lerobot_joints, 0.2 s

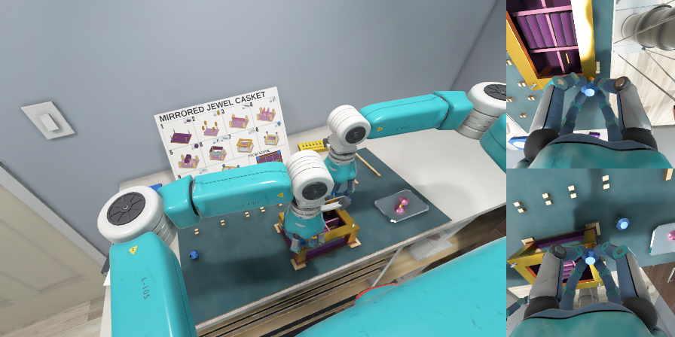R joints 92 46 -73 106 -83 89 48, 425 -116 112, -1 0 -100, -85 -52 1, 19, tips 0 -17 122, 16 0 122, 0 16 122, -17 0 123. L joints 92 32 -68 116 -85 94 -38, 327 34 112, -1 0 -100, -78 -63 1, 19, tips 0 15 123, 17 0 122, 0 -17 123, -15 0 123. Torso joints 355. Base. Camera 93 191 611, 71 -19 -68, -33 -94 -9
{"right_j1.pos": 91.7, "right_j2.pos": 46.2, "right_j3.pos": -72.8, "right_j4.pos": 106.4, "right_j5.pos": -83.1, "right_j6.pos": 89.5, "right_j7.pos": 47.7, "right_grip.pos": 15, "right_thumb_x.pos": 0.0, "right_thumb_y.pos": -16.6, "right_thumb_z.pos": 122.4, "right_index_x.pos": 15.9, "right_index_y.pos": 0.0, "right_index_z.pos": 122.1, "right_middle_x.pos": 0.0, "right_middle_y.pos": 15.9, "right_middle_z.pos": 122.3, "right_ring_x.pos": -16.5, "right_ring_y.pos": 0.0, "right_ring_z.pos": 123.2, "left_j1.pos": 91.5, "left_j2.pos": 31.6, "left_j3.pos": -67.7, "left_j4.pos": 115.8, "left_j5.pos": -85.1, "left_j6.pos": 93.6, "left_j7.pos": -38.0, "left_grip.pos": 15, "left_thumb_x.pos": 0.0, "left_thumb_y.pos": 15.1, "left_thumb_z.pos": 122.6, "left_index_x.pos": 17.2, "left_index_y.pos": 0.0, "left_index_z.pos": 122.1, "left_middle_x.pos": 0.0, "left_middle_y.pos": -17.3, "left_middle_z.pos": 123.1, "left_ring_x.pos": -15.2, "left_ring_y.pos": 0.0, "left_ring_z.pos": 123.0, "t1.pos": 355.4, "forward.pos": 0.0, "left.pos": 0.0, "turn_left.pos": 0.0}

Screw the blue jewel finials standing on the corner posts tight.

{"right_j1.pos": 92.1, "right_j2.pos": 46.2, "right_j3.pos": -74.1, "right_j4.pos": 106.2, "right_j5.pos": -82.8, "right_j6.pos": 88.1, "right_j7.pos": 76.9, "right_grip.pos": 4, "right_thumb_x.pos": 0.0, "right_thumb_y.pos": -2.2, "right_thumb_z.pos": 114.5, "right_index_x.pos": -4.1, "right_index_y.pos": 0.0, "right_index_z.pos": 110.2, "right_middle_x.pos": 0.0, "right_middle_y.pos": -5.1, "right_middle_z.pos": 110.2, "right_ring_x.pos": 7.9, "right_ring_y.pos": 0.0, "right_ring_z.pos": 109.3, "left_j1.pos": 90.8, "left_j2.pos": 31.4, "left_j3.pos": -67.8, "left_j4.pos": 115.8, "left_j5.pos": -86.2, "left_j6.pos": 93.4, "left_j7.pos": -67.7, "left_grip.pos": 4, "left_thumb_x.pos": 0.0, "left_thumb_y.pos": 0.3, "left_thumb_z.pos": 114.5, "left_index_x.pos": -3.5, "left_index_y.pos": 0.0, "left_index_z.pos": 110.1, "left_middle_x.pos": 0.0, "left_middle_y.pos": 6.7, "left_middle_z.pos": 109.5, "left_ring_x.pos": 7.9, "left_ring_y.pos": 0.0, "left_ring_z.pos": 108.8, "t1.pos": 360.0, "forward.pos": 0.2, "left.pos": 0.0, "turn_left.pos": 0.0}
